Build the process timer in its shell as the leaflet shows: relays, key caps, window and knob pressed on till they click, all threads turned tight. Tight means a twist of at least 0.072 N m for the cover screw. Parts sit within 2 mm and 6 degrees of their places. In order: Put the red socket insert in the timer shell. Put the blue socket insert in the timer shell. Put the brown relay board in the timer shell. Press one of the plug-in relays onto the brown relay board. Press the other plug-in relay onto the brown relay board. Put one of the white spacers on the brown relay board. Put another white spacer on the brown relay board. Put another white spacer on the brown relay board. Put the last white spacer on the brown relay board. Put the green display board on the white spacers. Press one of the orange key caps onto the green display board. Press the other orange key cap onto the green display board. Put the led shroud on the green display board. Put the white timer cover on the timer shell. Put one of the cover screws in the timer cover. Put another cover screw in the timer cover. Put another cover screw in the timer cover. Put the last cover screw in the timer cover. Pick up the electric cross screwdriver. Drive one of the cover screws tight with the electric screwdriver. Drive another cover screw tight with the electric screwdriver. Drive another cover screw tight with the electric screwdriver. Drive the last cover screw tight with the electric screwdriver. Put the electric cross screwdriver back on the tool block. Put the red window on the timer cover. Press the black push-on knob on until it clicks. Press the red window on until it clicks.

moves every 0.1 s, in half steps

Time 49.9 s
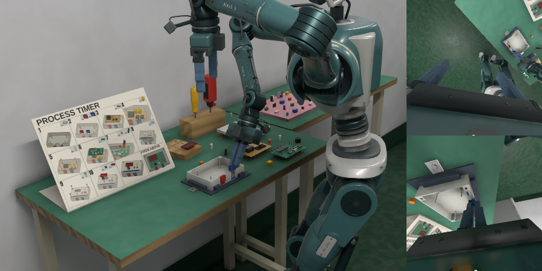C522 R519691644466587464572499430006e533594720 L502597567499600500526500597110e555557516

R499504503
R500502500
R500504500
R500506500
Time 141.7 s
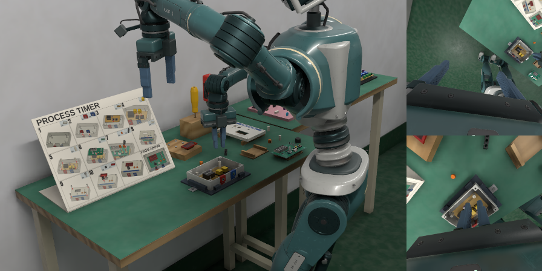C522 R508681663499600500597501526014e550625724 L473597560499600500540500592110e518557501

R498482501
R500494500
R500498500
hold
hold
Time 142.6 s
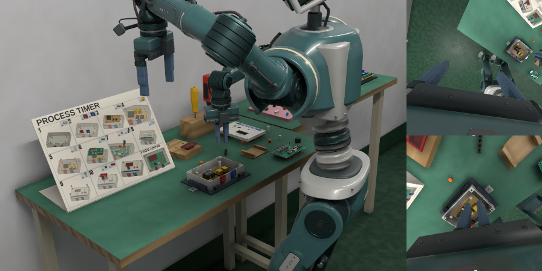C522 R512680665500600500598500520014e555624725 L471597564499600500545500589110e514557502

B492510443
B491511436
B491511434
B491510436
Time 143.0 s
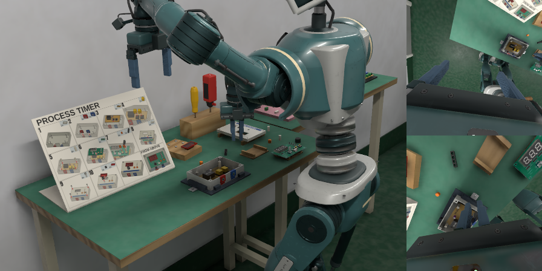C522 R526680672500600500600500501014e579624722 L467597580499600500561500579110e497557511

B492509443
B494508455
B496505470
B498502487
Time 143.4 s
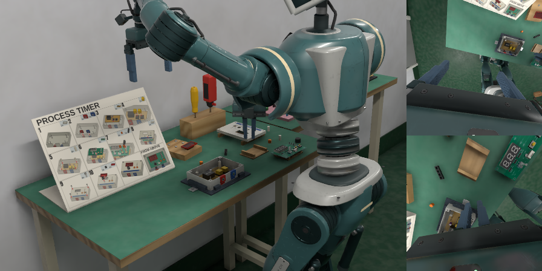C522 R535680674500600500599500489014e596624716 L465597591499600500570500571110e486557519

hold
hold
hold
hold
hold
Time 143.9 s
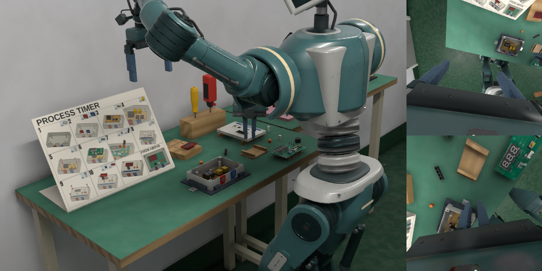C522 R535680674500600500599500489014e597624716 L465597591499600500570500571110e486557519

R500488500500500500512
R502478503
R506472522500508500500
R514474546500516500500
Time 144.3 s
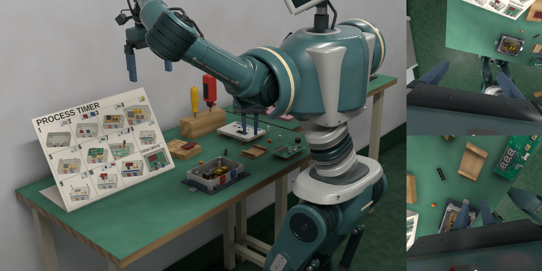C522 R536676676500600500599500486026e598622717 L465597591499600500570500571110e486557519

R524490574500520500500
R533510597500524500500
R536520609500528500500
R536522609500526500500
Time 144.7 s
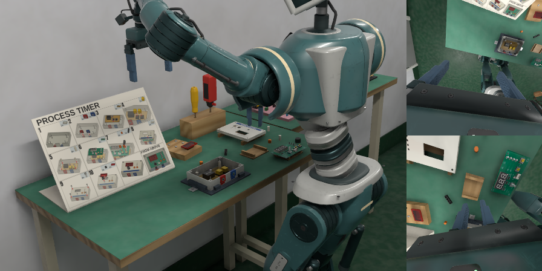C522 R542676695500600500595501469026e613620720 L465597591499600500570500571110e486557519

R535522608500526500500e559486501
R535520608500526500500e549484500
R534520610500528500500e541488498
R534520610500528500500e531494497
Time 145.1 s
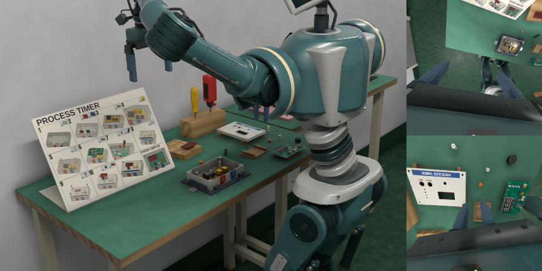C522 R550681719500600500587500450026e625617720 L465597591499600501570500571110e486557519

R536522609500526500500e524496497
R533524604500526500500e511500498
R528530588502522499500e503504498
R522536566502518499500
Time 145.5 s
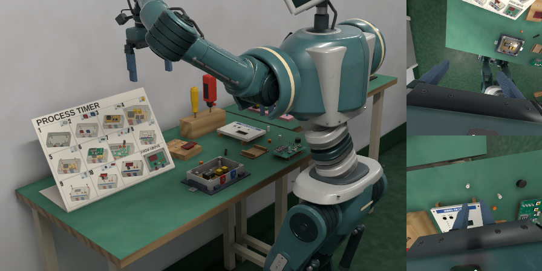C522 R558686741500600499576500435026e628617719 L465597591499600500570500571110e486557519

R513536537502514499500
R504528514500508500500
R498514501
R499504498
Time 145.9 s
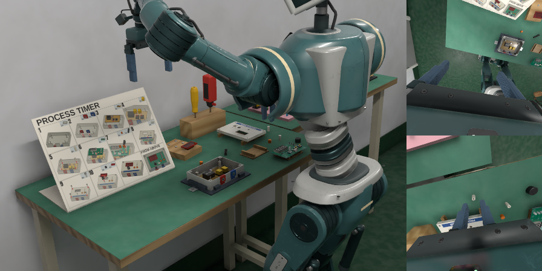C522 R559692746500600499571499430026e626619719 L465597591499600500570500571110e486557519

hold
hold
R501508502
R503518505501502502500
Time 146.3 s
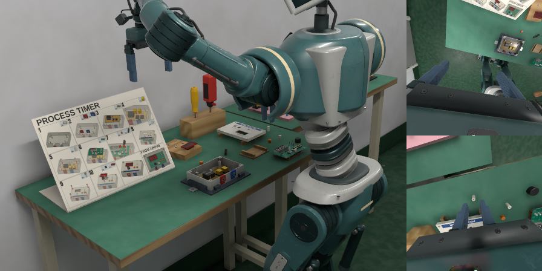C522 R560693747500600500571500430026e626619719 L465597591499600500570500571110e486557519

R503532505
R501538506
R502536503
R501524502
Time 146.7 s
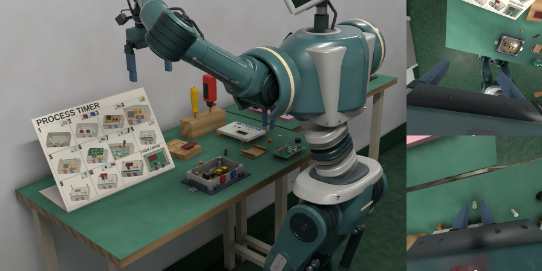C522 R560701748500600500571500429026e625622718 L465597591499600500570500571110e486557519

R500512500
hold
hold
hold
R500500500502500499474
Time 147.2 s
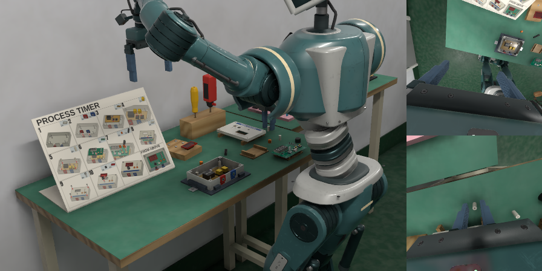C522 R560702748500600500571500429026e625623718 L465597591499600500570500571110e486557519

hold
hold
hold
hold
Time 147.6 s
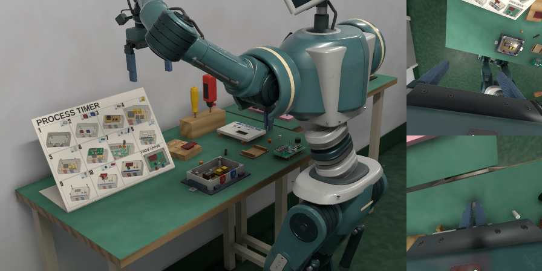C522 R560702748500600501571501429007e625623718 L465597591499600500570500571110e486557519

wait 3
R500496500
R500492500
R497480495500498500500
R494464487500492500500
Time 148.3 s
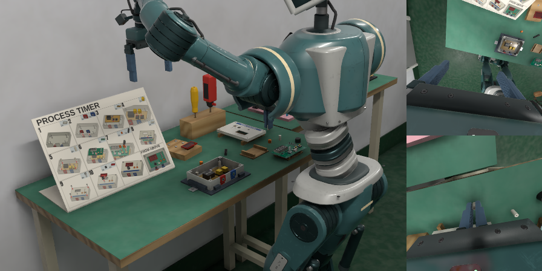C522 R560700747500600501571501430007e625622718 L465597591499600500570500571110e486557519

R484454465500486500500
R465454435499480498500e494482506
R453458411499476498500
R448462398499474498500
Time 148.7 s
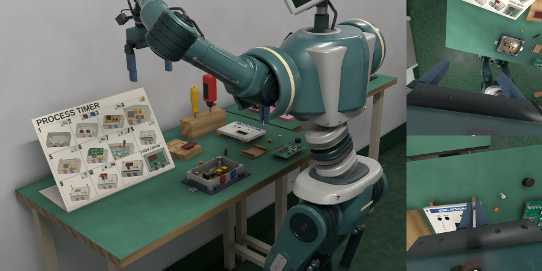C522 R553690734500600501580500441007e624619719 L465597591499600500570500571110e486557519

R447464394498474501500
R446464395498474501500
R446466395500474500500e443500502
R445466393500474500500
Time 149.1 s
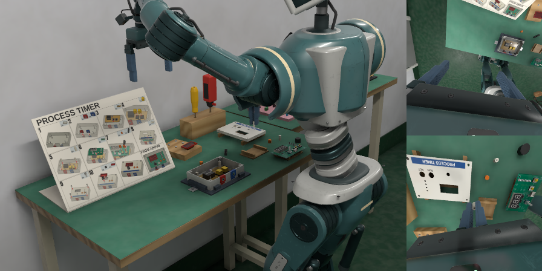C522 R541682711500600501591500458007e615620720 L465597591499600500570500571110e486557519

R445468393499472498500
R446476392499472498500
R445486390500474500500
R443496390500474500500e407510474
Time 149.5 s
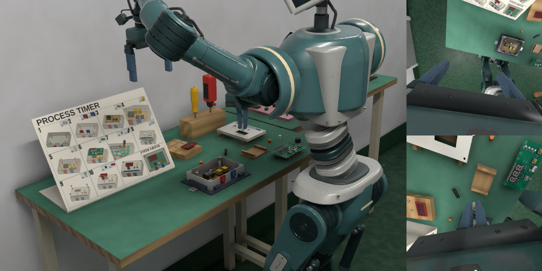C522 R529677688500600501597500477007e597622717 L465597591499600500570500571110e486557519

R444506392498474501500e404510465
R444512392498474501500e408514455
R444514392498474501500e409516446
R444516392500474500500e411516437
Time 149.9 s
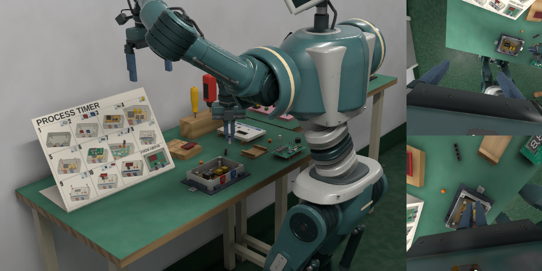C522 R516679664501600500600499497007e576625708 L465597591499600500570500571110e486556519

R445516390501474502500e414512431
R445516390499474503500e418508423
R447520401498474501500
R455530415500478500500
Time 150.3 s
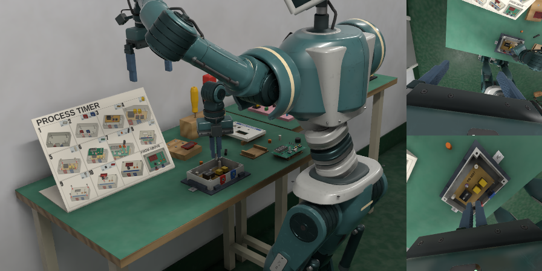C522 R504683641501600501599499516007e559627691 L465597591499600500570500571110e486556519

R469534441501484502500
R486532473499488503500
R497522495
R500510500
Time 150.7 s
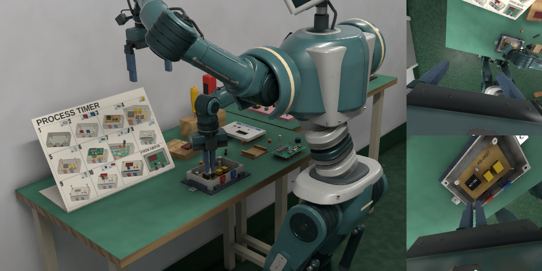C522 R500690633500600501597500526007e554630683 L465597591499600500570500571110e486557519

hold
hold
hold
R503502501
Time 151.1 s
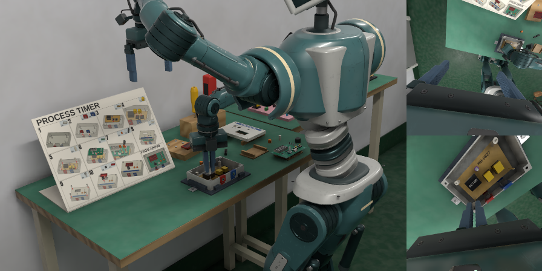C522 R500690633500600501597500525007e554630683 L465597591499600500570500571110e486557519

R503506501502500499500
R503508501
R502508499
R500508500
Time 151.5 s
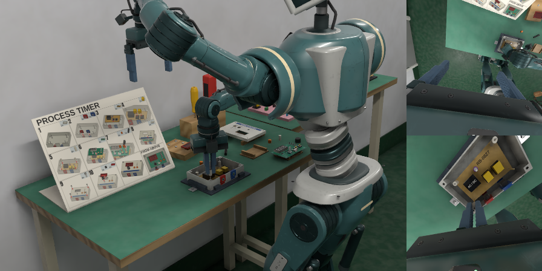C522 R501692633500600501597499525007e555630683 L465597591499600500570500571110e486557519

R500506500
R502506499
R502508499
R500510500
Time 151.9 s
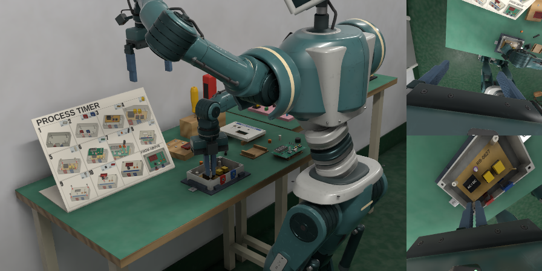C522 R501693633500600502597499525007e555631683 L465597591499600500570500571110e486557519

R500510500
R500510500
R500512500
R500512500
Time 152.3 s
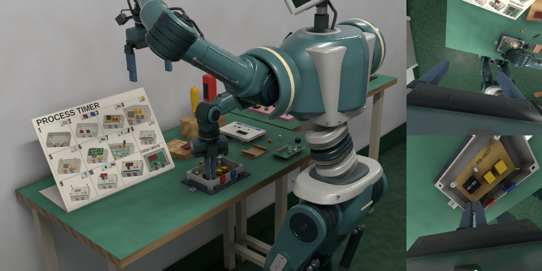C522 R501696633500600501597499525007e555632682 L465597591499600500570500571110e486557519

R500510500
R498510501
R500512500
R500512500
